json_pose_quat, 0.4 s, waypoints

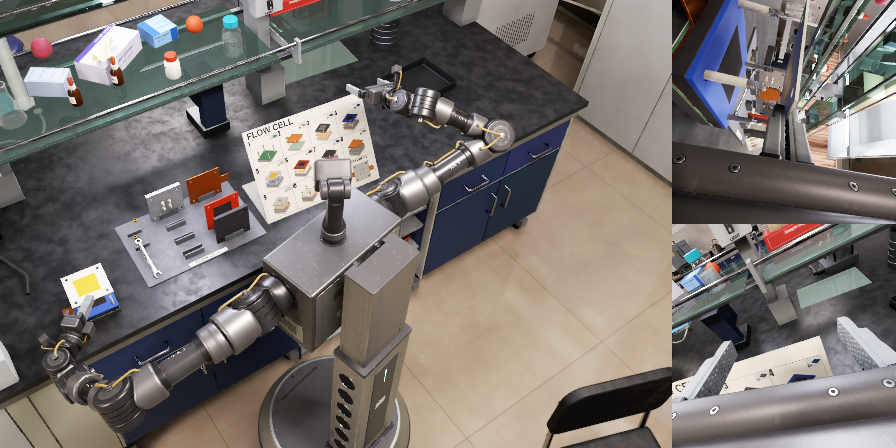R 404 -540 368, 93 -22 -29, -28 -94 -18, 110. L 532 483 105, 57 -82 0, 0 0 100, 2. Base. Camera -672 852 1710, 42 -50 -76, -74 -67 3
{"right": {"position": [0.404, -0.540, 0.368], "rotation": [0.015, 0.786, -0.167, 0.596], "gripper": 0.110}, "left": {"position": [0.532, 0.483, 0.105], "rotation": [0.674, 0.675, 0.214, 0.212], "gripper": 0.002}, "base": [0.000, 0.000, 0.000]}

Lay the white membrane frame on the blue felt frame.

{"right": {"position": [0.404, -0.540, 0.367]}, "left": {"position": [0.532, 0.483, 0.091], "rotation": [0.675, 0.673, 0.213, 0.214], "gripper": 0.000}}
